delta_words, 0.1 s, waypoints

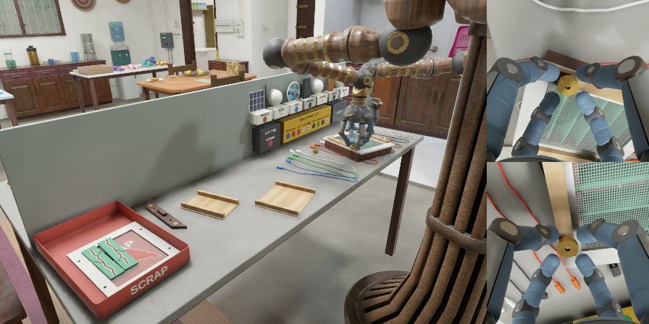R 594 516 1612, 0 100 0, -90 0 43, 38, tips 0 -29 179, 29 0 179, 0 28 179, -29 0 179. L 492 515 1391, 1 100 0, -100 1 -4, 37, tips 0 28 178, 28 0 179, 1 -28 178, -28 1 178. Base. Camera 1397, -1 39 92, 100 3 0

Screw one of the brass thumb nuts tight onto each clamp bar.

R right 0 ccw 44 close 1t500500500i500500500m500499499r501500500 L right 0 ccw 44 close 1t500499500i500500500m500501500r501500500
